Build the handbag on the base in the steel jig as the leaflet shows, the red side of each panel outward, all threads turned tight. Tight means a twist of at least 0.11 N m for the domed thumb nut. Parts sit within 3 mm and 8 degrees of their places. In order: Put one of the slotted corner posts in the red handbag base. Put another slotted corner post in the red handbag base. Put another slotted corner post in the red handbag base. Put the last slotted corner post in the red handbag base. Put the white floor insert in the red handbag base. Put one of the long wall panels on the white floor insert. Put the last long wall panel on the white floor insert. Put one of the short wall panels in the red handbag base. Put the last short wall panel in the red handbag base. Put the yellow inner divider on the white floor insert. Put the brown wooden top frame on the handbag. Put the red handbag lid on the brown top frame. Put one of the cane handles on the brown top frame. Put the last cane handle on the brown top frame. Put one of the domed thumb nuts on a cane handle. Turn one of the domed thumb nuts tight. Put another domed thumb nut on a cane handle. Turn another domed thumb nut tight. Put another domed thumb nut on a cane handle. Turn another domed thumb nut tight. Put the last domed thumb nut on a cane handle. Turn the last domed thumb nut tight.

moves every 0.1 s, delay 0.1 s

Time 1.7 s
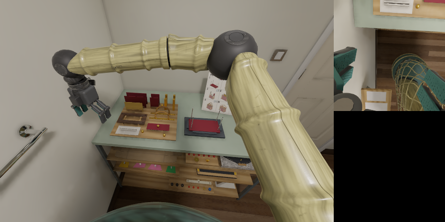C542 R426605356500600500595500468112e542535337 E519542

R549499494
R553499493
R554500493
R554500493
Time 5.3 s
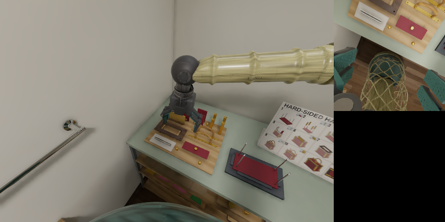C542 R516605345500600500595500468112e631534313 E519542

hold
hold
hold
hold
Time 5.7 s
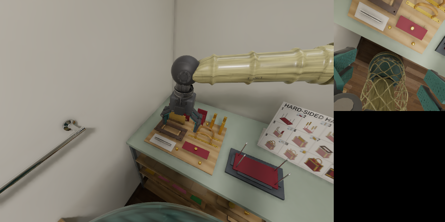C542 R516605344500600500595500468112e631534312 E519542

hold
E497501
E478507
E449516
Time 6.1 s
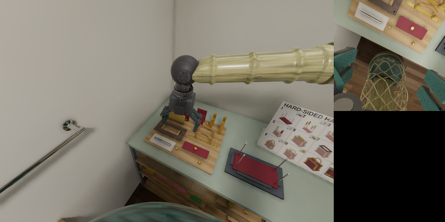C542 R515605344500600500595500469112e630534313 E519542

E419526
E404530
E409529
E436520
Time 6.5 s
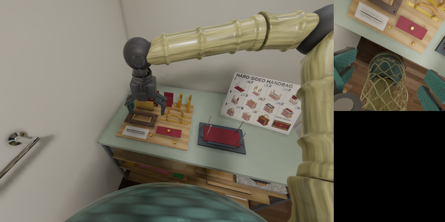C548 R476603343500600500600500502112e595532351 E500548

hold
hold
hold
hold
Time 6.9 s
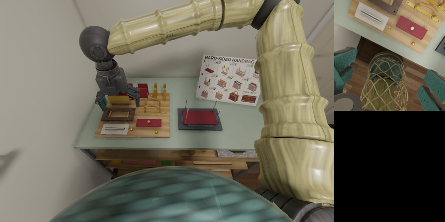C551 R458602338500600500598500518112e574531366 E490551

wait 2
R504504509500501500460
R510510520500501500460
R517517534500502500460
R522522545500503500460
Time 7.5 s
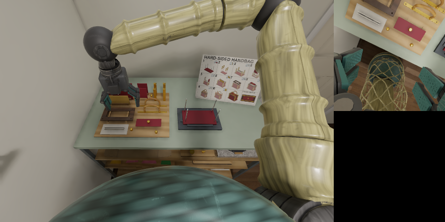C551 R460604342500600500598500518089e577533366 E490551

R524525551500503500464
R525526552500503500500
R526526553501503500500e524524500
R526526554501504499500
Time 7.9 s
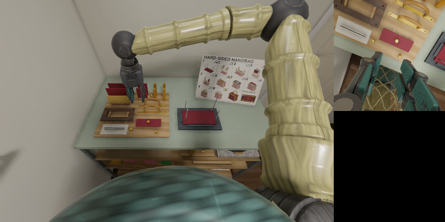C551 R470614363499600499599501513036e589541366 E490551

R526526553501504499500
R525526553501503500500
R525525553501503500500
R525525552501503500500
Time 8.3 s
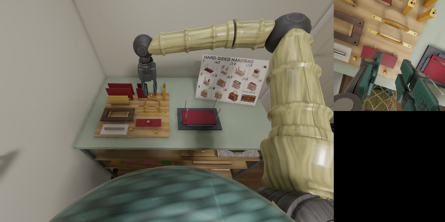C551 R481626387500600499600500508036e598551366 E490551

R524525550501503500500
R522523547501503500500e505517501
R519521540501503500500e504517501
R516519532
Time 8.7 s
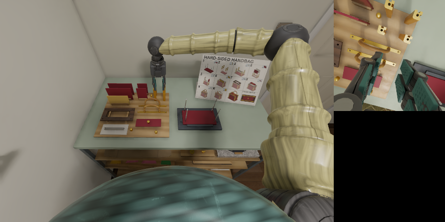C551 R491637409500600499600500504036e601558366 E490551

R511516523501501499500
R506514515501501499500
R502511508501501500500
R500508504
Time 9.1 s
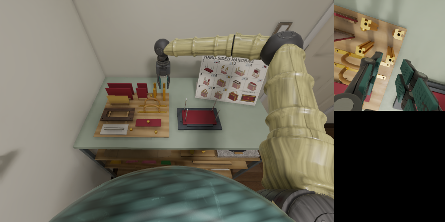C551 R497644420500600499600500501036e601563367 E490551

R500505501
R500503500
hold
R499500499
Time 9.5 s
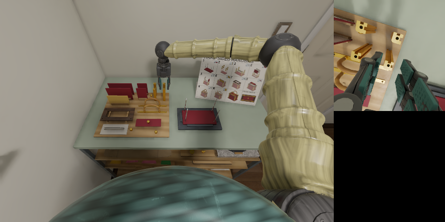C551 R497647421500600500600500501036e601564367 E490551

hold
hold
R499505500500499500500
R498511500
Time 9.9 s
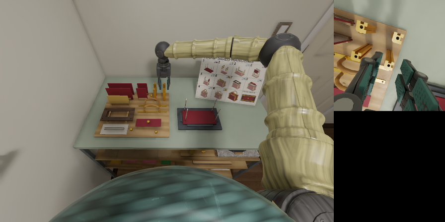C551 R497647421500600500600500501036e601564367 E490551

R499516500
R500517500
R500516499
R500512499
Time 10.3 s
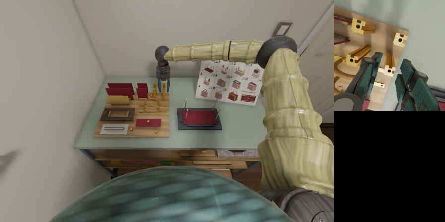C551 R496653421500600500600500502036e600567368 E490551

R500506500
hold
hold
R499500500500500501464
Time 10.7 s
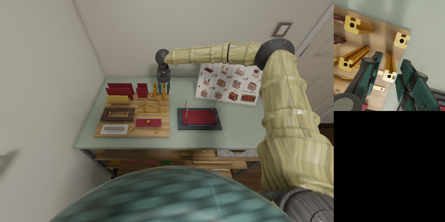C551 R497657421500600500600500502036e599568368 E490551

hold
hold
R500499499
hold
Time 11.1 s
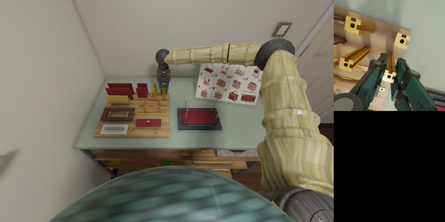C551 R496657421499600500600501502017e600569368 E490551

hold
hold
R499490500
R499479500
R500468499
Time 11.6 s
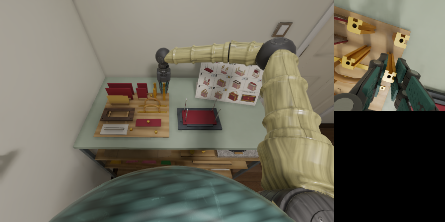C551 R496654421499600500600501502017e600568367 E490551

R502462497e507486496
R506457491
R511456484
R518460475
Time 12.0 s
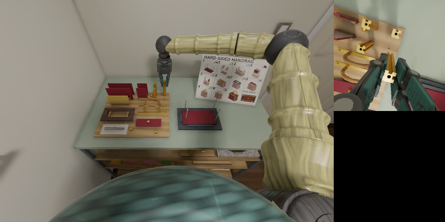C551 R498637418499600500600501502017e604561365 E490551

R523467468
R526472464
R527476462
R527478461
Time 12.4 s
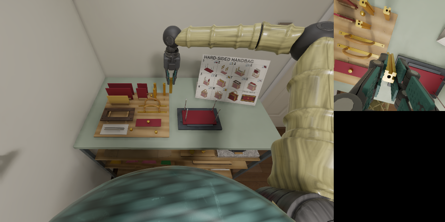C551 R509623404499600501600501502017e617553358 E490551

R527478461e535494476
R527478461e533497476
R527479462
R525482465
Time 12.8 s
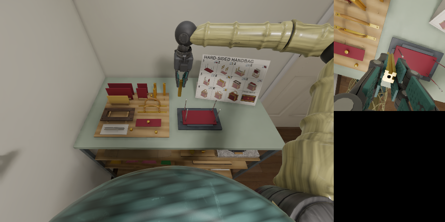C551 R521614387499600501600501502017e632550347 E490551

R521486470
R516497477
R511508484
R506513491
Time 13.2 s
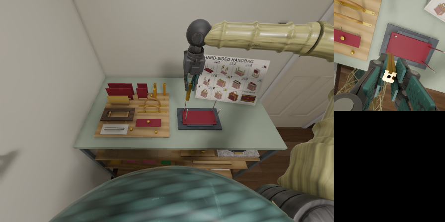C551 R530610376499600501600501502017e643549338 E490551

R502512496
R500510498
R499507499
R500504500
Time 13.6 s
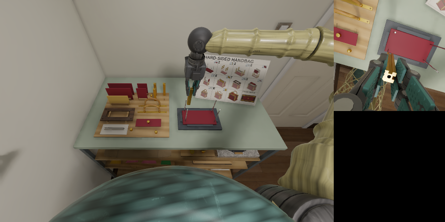C551 R531615374499600500600501502017e645551337 E490551

R500503500
hold
hold
hold
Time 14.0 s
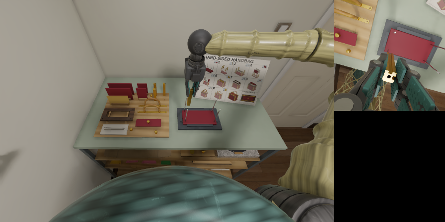C551 R531617374499600500600501502017e645551337 E490551

hold
hold
R499499499
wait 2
R499499500
hold
R499500500
R499503499500499500500
R498506499
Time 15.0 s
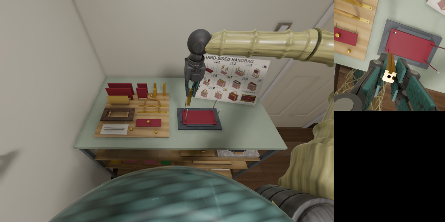C551 R531617374499600500600501502017e645551337 E490551

R498505499
R499503499
R499502499
hold
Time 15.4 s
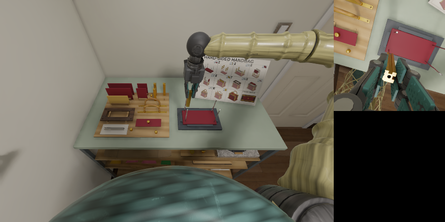C551 R530619373499600500600501503017e645552337 E490551

hold
hold
R500499499
R500500497
R500501495501499500500
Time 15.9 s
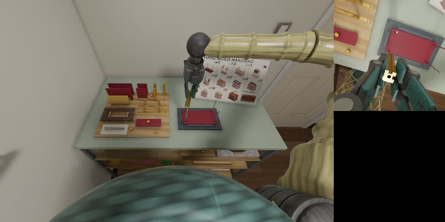C551 R530619373499600500600501503017e645552337 E490551

R500502494
R500501495500500500500
R499501495
R499502496
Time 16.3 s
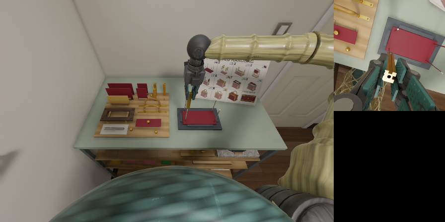C551 R530620371499600501600501503017e645552337 E490551

R499503497e502505500
R500503499
R500504500
R499504500
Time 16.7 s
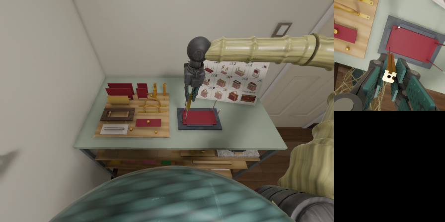C551 R530621370499600500600501503017e646554337 E490551

R499504499
R499503499
R500503500
R500504500
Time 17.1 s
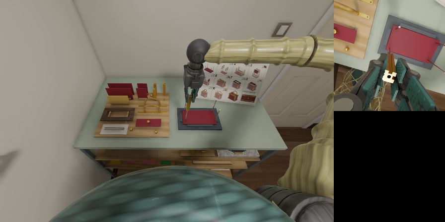C551 R530623370499600500600501503017e646554337 E490551

R500504500
R499502500
hold
R499500499
